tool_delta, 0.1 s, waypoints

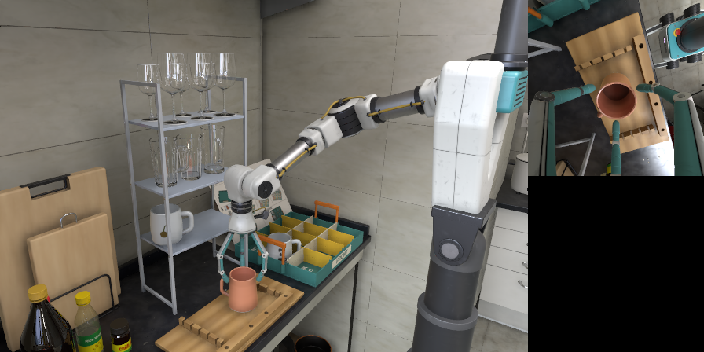R -59 628 1007, 0 100 0, 7 0 -100, 92, tips 0 -52 199, 45 26 199, -45 26 199. Base. Camera 746, 0 31 95, 100 -1 0

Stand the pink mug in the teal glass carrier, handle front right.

R501500515500499500501t500500500i500501500m500500500 B500500500
